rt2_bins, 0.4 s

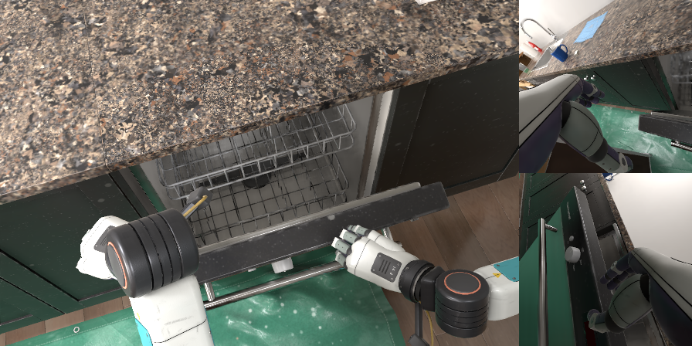R 352 -197 845, 38 -39 -84, 93 16 35, 43, tips 15 16 122, 21 74 123, 4 74 123, -12 75 120, -28 78 107. L 600 21 1057, 0 0 -100, -100 0 0, 93, tips 15 10 122, 21 -103 119, 4 -105 123, -13 -106 119, -28 -101 98. Camera 282 113 1694, 31 -39 -87, -87 -48 -10

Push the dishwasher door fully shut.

0 130 144 88 87 91 133 180 129 134 127 128 123 127 128 126 127 128 128 128 128 127 128 128 128 128 128 128 128 0 128 128 128 128 128 128 128 128 128 128 128 128 128 128 128
